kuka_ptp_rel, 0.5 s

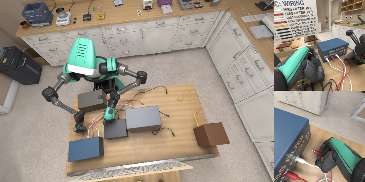R joints 129 22 -102 81 80 -94 154, 669 -86 30, 39 29 -87, 6 -95 -29, 0, tips 18 35 106, 19 56 108, 6 45 62, -10 44 56, -23 42 51. L joints 114 61 -69 111 79 -57 63, 612 122 160, 19 -55 -81, -97 0 -22, 14, tips 17 -27 106, 18 -67 108, 6 -43 75, -10 -40 66, -21 -39 60. Torso joints 101. Base. Camera 845 411 1110, -43 0 -90, 10 99 -5

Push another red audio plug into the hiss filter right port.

R: GRIP(0.0)
L: PTP_REL {A1 -1.37, A2 -20.45, A3 -0.59, A4 -25.89, A5 4.95, A6 7.06, A7 -17.46}
L: GRIP(13.8)
